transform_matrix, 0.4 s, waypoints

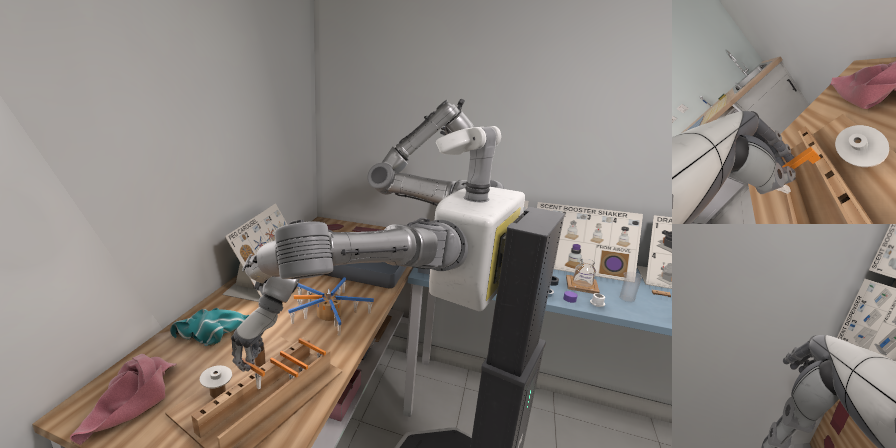R 440 -540 654, 95 -30 8, -24 -88 -42, 104, tips 9 -10 133, 25 112 135, 7 113 135, -11 113 131. L 400 570 162, 0 7 -100, 0 -100 -7, 4, tips 17 -41 134, 25 -60 135, 7 -60 135, -11 -45 63. Base. Camera -325 1138 893, 57 -74 -36, -79 -61 0
right matrix: -0.192 -0.240 0.951 0.440 -0.376 -0.877 -0.298 -0.540 0.906 -0.415 0.078 0.654; gripper: 0.104; thumb: 0.009 -0.010 0.133; index: 0.025 0.112 0.135; middle: 0.007 0.113 0.135; ring: -0.011 0.113 0.131
left matrix: 1.000 -0.005 0.000 0.400 -0.005 -0.997 0.074 0.570 0.000 -0.074 -0.997 0.162; gripper: 0.004; thumb: 0.017 -0.041 0.134; index: 0.025 -0.060 0.135; middle: 0.007 -0.060 0.135; ring: -0.011 -0.045 0.063
base: 0.000 0.000 0.000

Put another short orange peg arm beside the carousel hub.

right matrix: -0.191 -0.240 0.952 0.440 -0.377 -0.877 -0.297 -0.541 0.906 -0.416 0.077 0.654
left matrix: 0.948 0.317 -0.023 0.426 0.318 -0.946 0.063 0.497 -0.002 -0.068 -0.998 0.233; gripper: 0.000; thumb: 0.018 -0.053 0.130; index: 0.024 -0.053 0.133; middle: 0.007 -0.055 0.133; ring: -0.011 -0.046 0.060
base: 0.000 0.000 -0.001
